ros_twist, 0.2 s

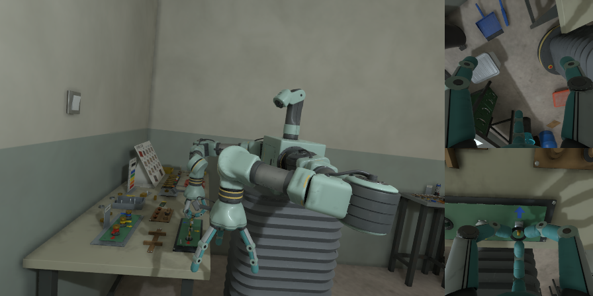R 396 -68 47, 0 0 -100, -48 -88 0, 23, tips 0 -21 132, 17 9 133, -16 10 132. L 301 423 150, 0 0 -100, 7 -100 0, 142, tips 0 82 147, 71 -41 147, -71 -41 147. Base. Camera 380 1004 488, -8 -99 -11, -99 7 11

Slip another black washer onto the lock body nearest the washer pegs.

right_twist: {linear: {x: 0.000, y: -0.001, z: -0.059}, angular: {x: 0.00, y: 0.00, z: 0.00}}
right_gripper: {position: 0.008}
right_thumb: {thumb_x: 0.000, thumb_y: 0.000, thumb_z: 0.000}
right_index: {index_x: 0.000, index_y: 0.000, index_z: 0.000}
right_middle: {middle_x: 0.000, middle_y: 0.000, middle_z: 0.000}
left_twist: {linear: {x: 0.000, y: 0.000, z: 0.000}, angular: {x: 0.00, y: 0.00, z: 0.00}}
left_gripper: {position: 0.142}
left_thumb: {thumb_x: 0.000, thumb_y: 0.000, thumb_z: 0.000}
left_index: {index_x: 0.000, index_y: 0.000, index_z: 0.000}
left_middle: {middle_x: 0.000, middle_y: 0.000, middle_z: 0.000}
cmd_vel: {linear: {x: 0.000, y: 0.000}, angular: {z: 0.00}}
